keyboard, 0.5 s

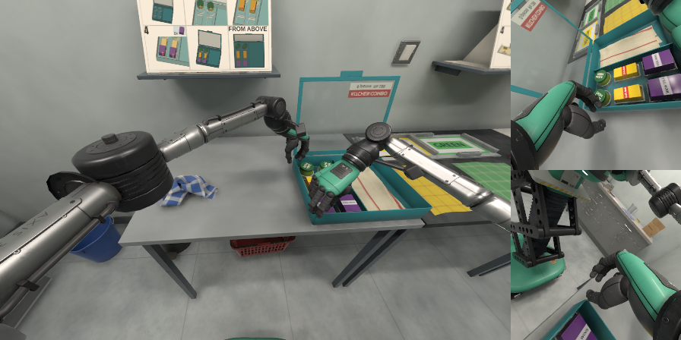R 182 381 278, -15 98 -9, -85 -18 -50, 23, tips 15 28 124, 24 65 125, 6 66 126, -10 40 66, -21 39 60. L 136 355 475, 0 100 0, -86 0 -50, 22, tips 15 -28 125, 24 -65 125, 6 -65 125, -10 -40 66, -22 -39 59. Base. Head 0 33. Camera 491, 0 65 76, 100 0 0

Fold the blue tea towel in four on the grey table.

R> x1 L> x1 B -33 4 4.0
